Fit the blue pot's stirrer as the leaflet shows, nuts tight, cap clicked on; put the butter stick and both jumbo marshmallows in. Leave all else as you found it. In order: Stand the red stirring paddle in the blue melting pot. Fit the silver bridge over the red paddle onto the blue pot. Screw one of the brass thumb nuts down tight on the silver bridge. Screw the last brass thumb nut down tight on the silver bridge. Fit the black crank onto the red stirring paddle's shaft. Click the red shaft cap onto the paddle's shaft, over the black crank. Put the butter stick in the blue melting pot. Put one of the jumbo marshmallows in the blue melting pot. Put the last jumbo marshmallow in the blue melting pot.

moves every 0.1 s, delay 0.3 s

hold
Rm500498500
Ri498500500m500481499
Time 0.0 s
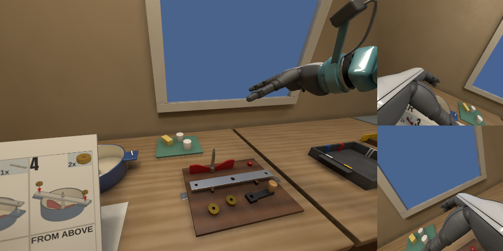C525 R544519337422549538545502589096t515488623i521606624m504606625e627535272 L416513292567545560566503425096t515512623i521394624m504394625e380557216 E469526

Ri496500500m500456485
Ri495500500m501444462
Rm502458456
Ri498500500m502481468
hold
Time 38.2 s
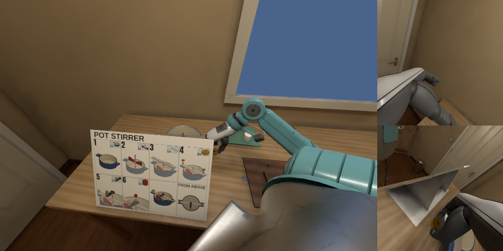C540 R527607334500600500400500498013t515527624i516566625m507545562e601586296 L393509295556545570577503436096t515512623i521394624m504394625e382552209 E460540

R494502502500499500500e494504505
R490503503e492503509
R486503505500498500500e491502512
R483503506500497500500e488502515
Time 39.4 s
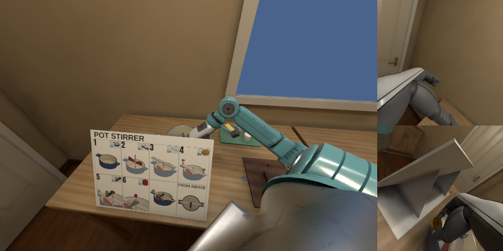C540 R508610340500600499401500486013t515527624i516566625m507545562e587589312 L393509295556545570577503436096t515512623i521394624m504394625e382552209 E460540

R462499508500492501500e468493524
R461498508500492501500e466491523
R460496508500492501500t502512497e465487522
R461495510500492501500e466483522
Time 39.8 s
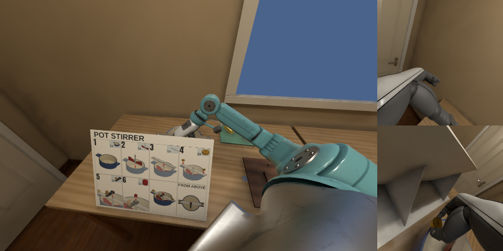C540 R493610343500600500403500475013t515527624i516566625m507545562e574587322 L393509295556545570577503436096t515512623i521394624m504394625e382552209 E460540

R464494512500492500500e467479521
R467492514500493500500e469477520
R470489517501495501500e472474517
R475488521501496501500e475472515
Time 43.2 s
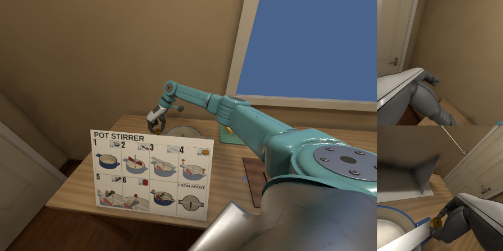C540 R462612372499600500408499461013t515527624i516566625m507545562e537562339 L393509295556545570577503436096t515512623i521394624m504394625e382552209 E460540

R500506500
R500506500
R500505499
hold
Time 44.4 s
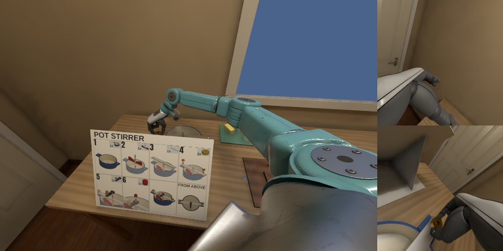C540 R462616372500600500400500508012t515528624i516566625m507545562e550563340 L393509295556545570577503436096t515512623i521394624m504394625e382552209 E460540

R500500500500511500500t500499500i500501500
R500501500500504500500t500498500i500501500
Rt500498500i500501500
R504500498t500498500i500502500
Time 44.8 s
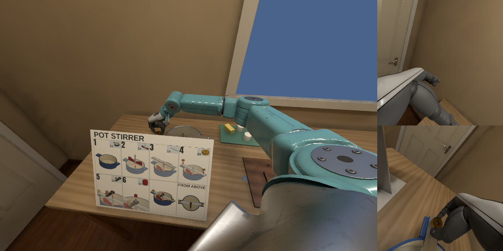C540 R462616372500600500409500542014t515527624i515567626m507545562e553562340 L393509295556545570577503436096t515512623i521394624m504394625e382552209 E460540

R509500498500499499500t500494500i500506500m500500502e509495500
R513500504500493499500i500506499m500499506
R515500511500487499500i500503499m500498507
R517500511500483500500m499499507
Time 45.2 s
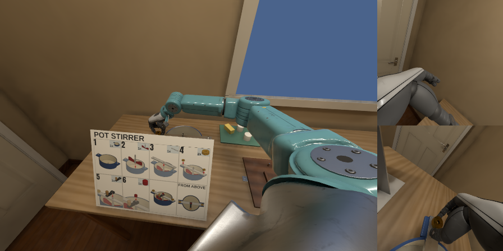C540 R464616371500600500410500543019t515524624i515573626m507545563e555562340 L393509295556545570577503436096t515512623i521394624m504394625e382552209 E460540

R518500506500482500500m499500506
R516499499500481501500i501496500
R512500493500481500500i501495500
R506500488500482500500t500499500i501494500m500500501
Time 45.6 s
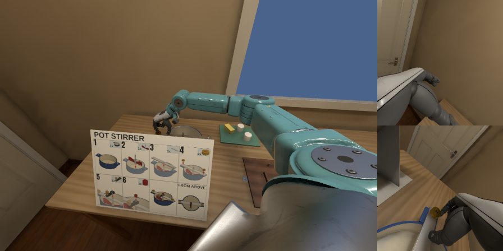C540 R470616375500600500403500523026t515520624i514579625m506543571e558561339 L393509295556545569577503436096t515512623i521394624m504394625e382552209 E460540

R500501485499481500500i502496500m500500501
R493501486499481500500
R486502490500481499500i501502501
R482501496500482499500i500504501
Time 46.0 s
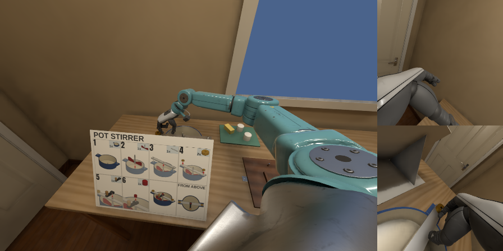C540 R474616372499600500400499497022t515520624i515571624m506543573e559562339 L393509295556545570577503436096t515512623i521394624m504394625e382552209 E460540

R481501503500482499500i500506501
R482500510500485500500i499507501
R485500515500488500500i498508501
R492500518501494500500i498505501
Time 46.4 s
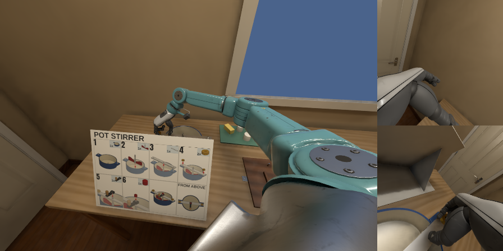C540 R468616370500600500404500471022t515519624i517569625m506543574e548563340 L393509295556545570577503436096t515512623i521394624m504394625e382552209 E460540

R499500518501498500500i498501500
R506500515i499499500
R510499513i499496499
R514500508i500495499
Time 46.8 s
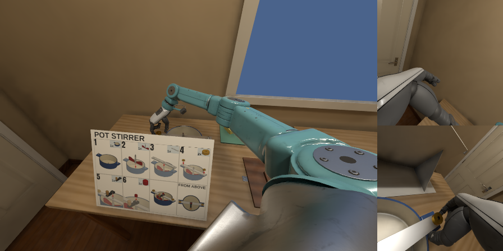C540 R465617376500600500408500460027t515519624i515580626m506543574e536562339 L393509295556545570577503436096t515512623i521394624m504394625e382552209 E460540

R516500502i501494499
R516501494i502493499
R514501487i502493500e527501503
R507501481i502495500
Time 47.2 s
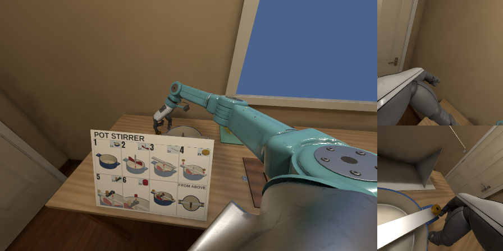C540 R470616379500600500408500461027t515519624i513579625m506543574e538562339 L393509295556545569577503436096t515512623i521394624m504394625e382552209 E460540

R500501480i501499501
R493501483i501502501
R488501487i500504501
R484501492i500506501
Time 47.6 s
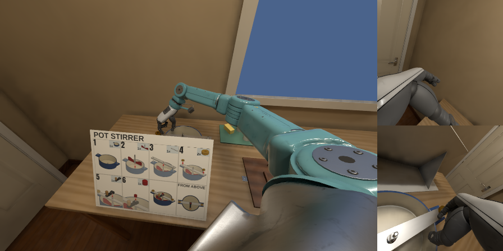C540 R473616374500600501408500461022t515519624i516569625m506543574e547562340 L393509295556545570577503436096t515512623i521394624m504394625e382552209 E460540

R482501498i499508501
R484500506i499508500
R487499513i498508500
R493499517
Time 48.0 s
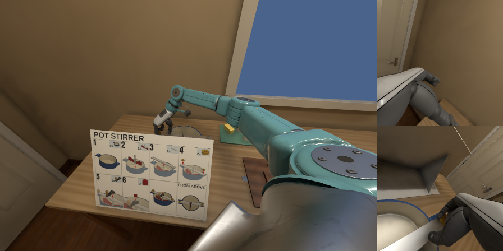C540 R468617370500600500408500460022t515519624i517570625m506543574e544563340 L393509295556545570577503436096t515512623i521394624m504394625e382552209 E460540

R499500517
R505500515i499498500
R510500513
R514500508i500495500
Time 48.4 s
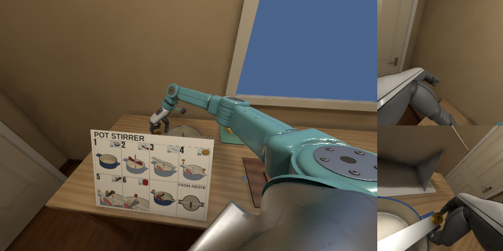C540 R465617376500600500408500460027t515519624i515580626m506543574e536562339 L393509295556545570577503436096t515512623i521394624m504394625e382552209 E460540

R517500502i501494500
R517501494i502493500
R513500488
R507501482i502496500
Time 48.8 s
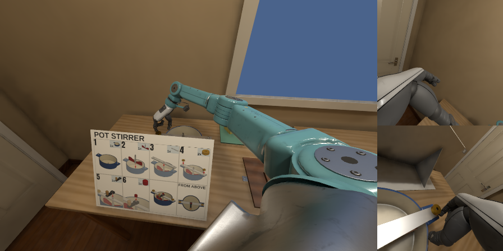C540 R470616379500600500408500461026t515519624i514578626m506543574e538562339 L393509295556545570577503436096t515512623i521394624m504394625e382552209 E460540

R500501481e516500501
R493501483
R488501486i500503500
R484501492i500505500
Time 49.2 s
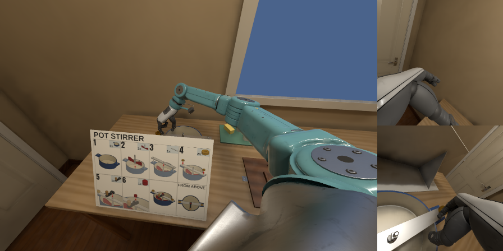C540 R473616374500600501408500461022t515519624i515570625m506543574e547563340 L393509295556545570577503436096t515512623i521394624m504394625e382552209 E460540

R482500498i499507500
R483500506i499508501
R486499512i498508501
R493500517
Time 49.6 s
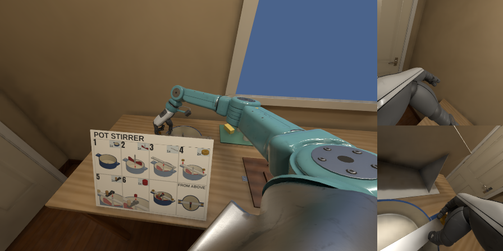C540 R468617370500600500408500460022t515519624i517570625m506543574e544563340 L393509295556545570577503436096t515512623i521394624m504394625e382552209 E460540

R500500518
R506500515i499498500
R510500512i500496499
R514500508i500495499
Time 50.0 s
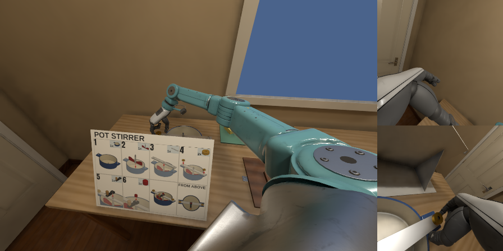C540 R465617376500600500408500460027t515519624i515580626m506543574e536562339 L393509295556545570577503436096t515512623i521394624m504394625e382552209 E460540

R517500502i501493499
R517501495i502492500
R514501487i502492500
R507501482i502495500
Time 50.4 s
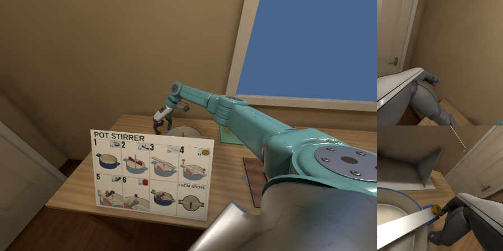C540 R470617379500600500408500461027t515519624i513579625m506543574e538561339 L393509295556545570577503436096t515512623i521394624m504394625e382552209 E460540

R499501480
R493501483i501501501
R489501486i500504501e501499500
R489501487i500506501
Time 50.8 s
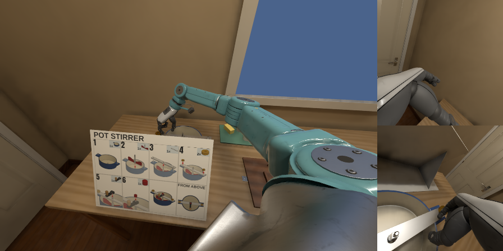C540 R473617374500600500408500461022t515519624i516569624m506543574e547563340 L393509295556545570577503436096t515512623i521394624m504394625e382552209 E460540

R490500489i499507501
R495500493
hold
hold
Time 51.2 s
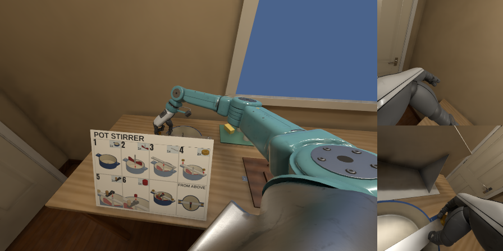C540 R469617368500600500408500461024t515519624i516573625m506543574e547563340 L393509295556545570577503436096t515512623i521394624m504394625e382552209 E460540

hold
hold
R493500503
R486500505
R484500509
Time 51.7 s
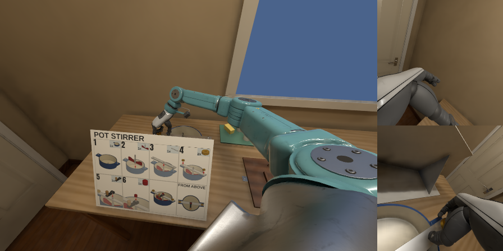C540 R469617368500600500408500461025t515519624i515575626m506543574e547563340 L393509295556545570577503436096t515512623i521394624m504394625e382552209 E460540

R487500511
R493500508
hold
hold
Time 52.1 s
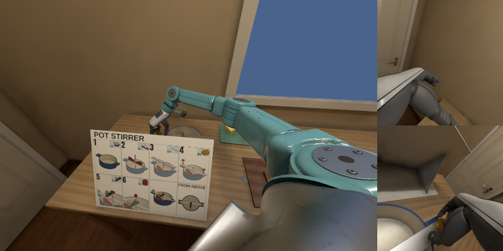C540 R464617371500600500408500461025t515519624i515575626m506543574e539563339 L393509295556545570577503436096t515512623i521394624m504394625e382552209 E460540

hold
hold
R503500502
R506500505
R505500510
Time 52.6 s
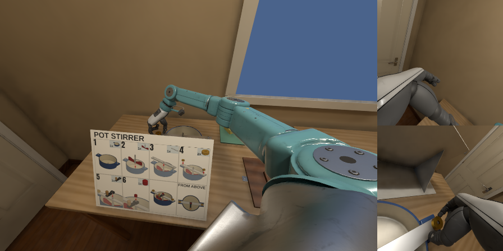C540 R463617372500600500408500461025t515519624i515575626m506543574e537563339 L393509295556545570577503436096t515512623i521394624m504394625e382552209 E460540

R503500514i500499499
R505500515i500497499
R510500513i500496499
R514500509i500495499
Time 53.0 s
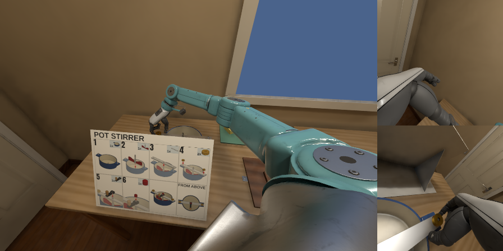C540 R464617375500600500408500460026t515519624i515577626m506543574e535562339 L393509295556545570577503436096t515512623i521394624m504394625e382552209 E460540

R517500503i500495500
R517501496i501494500
R515501489
R508501483i502496500
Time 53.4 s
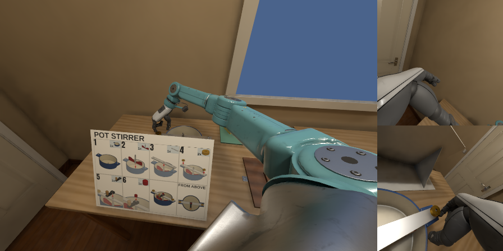C540 R468617379500600500408500461026t515519624i514577625m506543574e536562339 L393509295556545570577503436096t515512623i521394624m504394625e382552209 E460540

R501501481e518500501
R494501482i501502500
R489501485i500504501
R485501491i499507501
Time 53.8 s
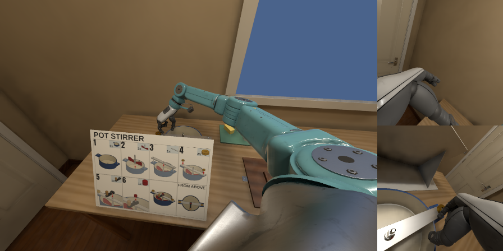C540 R473617375500600501408500461022t515519624i515569625m506543574e546563340 L393509295556545570577503436096t515512623i521394624m504394625e382552209 E460540

R482501497i499508501
R482500504i498509501
R485499512i498509501
R492500517i498506500
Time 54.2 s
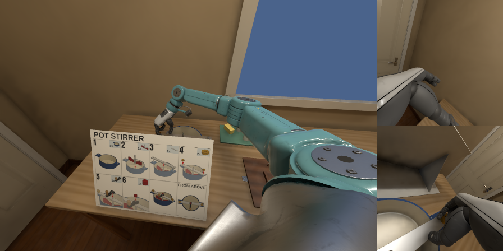C540 R469617370500600500408500460021t515519624i517568625m506543574e544563340 L393509295556545570577503436096t515512623i521394624m504394625e382552209 E460540

R499500517
R504500515i499500500
R509500513i500497500
R513500508i500496500
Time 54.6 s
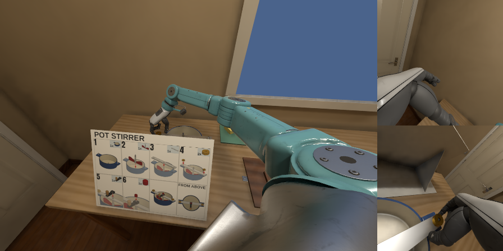C540 R464617375500600500408500460027t515519624i515579626m506543574e536562339 L393509295556545570577503436096t515512623i521394624m504394625e382552209 E460540

R516500503i501495500
R516501496i501494499
R514501490
R509501483i502495500
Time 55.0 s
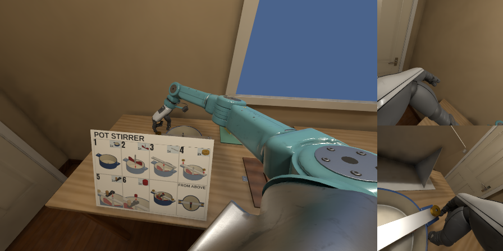C540 R468617379500600500408500461027t515519624i514579626m506543574e537562339 L393509295556545570577503436096t515512623i521394624m504394625e382552209 E460540

R502501480
R494501481i501501501
R488501485i501504501
R484501490i500506501
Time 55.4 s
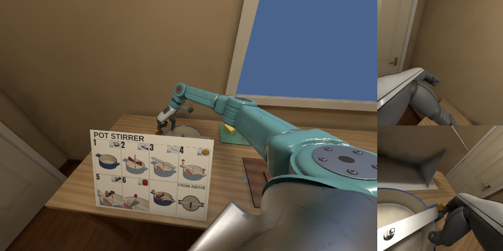C540 R473617375500600501408500461023t515519624i515570625m506543574e546563340 L393509295556545569577503436096t515512623i521394624m504394625e382552209 E460540

R482501496i499509501
R482501504i498510501
R485500511i498510500
R491500516i498505500
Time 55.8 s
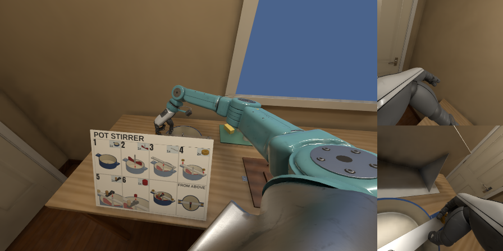C540 R469617370500600500408500460021t515519624i517568625m506543574e544564340 L393509295556545570577503436096t515512623i521394624m504394625e382552209 E460540

R497500517i498501500
R498500515i500497500
R496500513i500495500
R493500501
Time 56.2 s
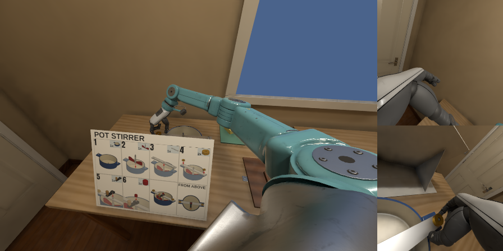C540 R464617375500600500408500460027t515519624i515579626m506543574e535563339 L393509295556545570577503436096t515512623i521394624m504394625e382552209 E460540

R493500490
R497500484i500499500e518502503
R500500483e520501504
R501500489
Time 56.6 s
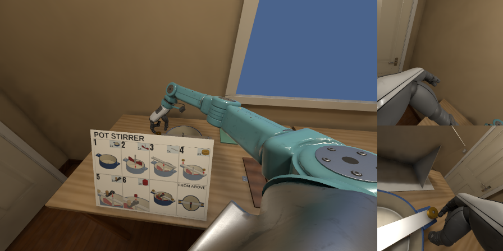C540 R462617377500600500408500460025t515519624i515575626m506543574e531562338 L393509295556545570577503436096t515512623i521394624m504394625e382552209 E460540

hold
R500500500
hold
hold
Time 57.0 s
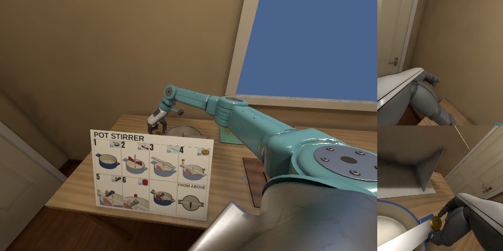C540 R462617372500600500408500461025t515519624i515575626m506543574e537562339 L393509295556545570577503436096t515512623i521394624m504394625e382552209 E460540

Rt501499500i500501500m500500501
Rt500493501i501509501m500501509
Rt500482502i503519501m499514535
Rt501477500i507525499m498537547
Rt501477498i507521498m499558540
Rt500484497i506513497m501545518
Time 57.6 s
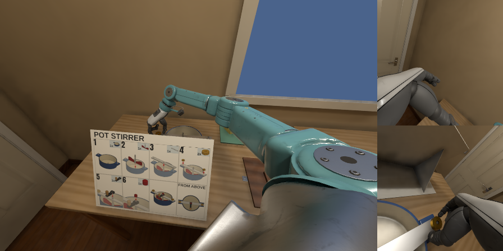C540 R462617372500600500408500461031t515515625i515580626m506543580e536562339 L393509295556545570577503436096t515512623i521394624m504394625e382552209 E460540

Rt500491498m502531504
Rm502514499
hold
R501499499t500509501i500490501m500493500
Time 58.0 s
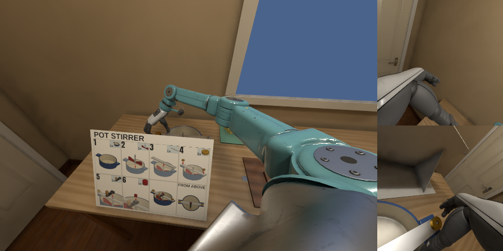C540 R462617372500600500408500461096t515489623i523605624m505596626e536562339 L393509295556545570577503436096t515512623i521394624m504394625e382552209 E460540

R501498499t500512502i500485502m500488500
Rt500508501i500491501m500496500
Rt500505500i500494500m500496500
Rt500503500i500495500m500495500
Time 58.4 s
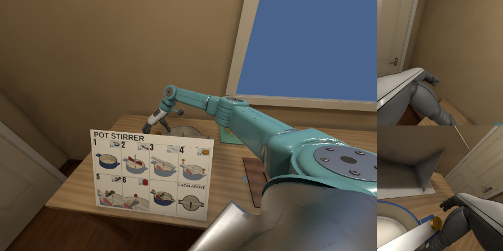C540 R462617372500600500408500461093t515493624i524600625m506601626e537562339 L393509295556545570577503436096t515512623i521394624m504394625e382552209 E460540

Rt500503500i500495500m500496500
Rt500504500i500494500m500495500
Rt500504500i500495500m500495500
Rt500504500i500495500
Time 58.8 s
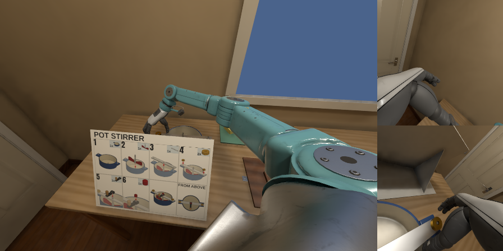C540 R462617372500600500408500461076t515500625i524590625m506593625e537562339 L393509295556545570577503436096t515512623i521394624m504394625e382552209 E460540

Rt500504500i500495500m500495500
Rt500504500i500495500m500495500
Rt500504500i500495500m500495500
Rt500504500i500495500m500495500
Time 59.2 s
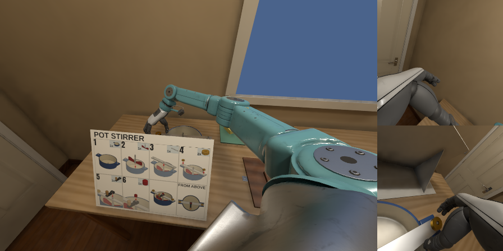C540 R462617372500600500408500461067t515504625i524584625m506588626e537562339 L393509295556545570577503436096t515512623i521394624m504394625e382552209 E460540

Rt500504500i500495500m500495500
Rt500504500i500495500m500495500
Rt500504500i500495500m500495500
Rt500504500i500495500m500495500
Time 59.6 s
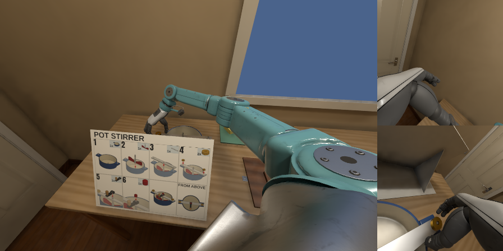C540 R462617372500600500408500461056t515509625i524578625m506582626e537562339 L393509295556545570577503436096t515512623i521394624m504394625e382552209 E460540

Rt500504500i500495500m500495500
Rt500505500i500495500m500495500
Rt500505500i500495500m500495500
Rt500505500i500495500m500494500
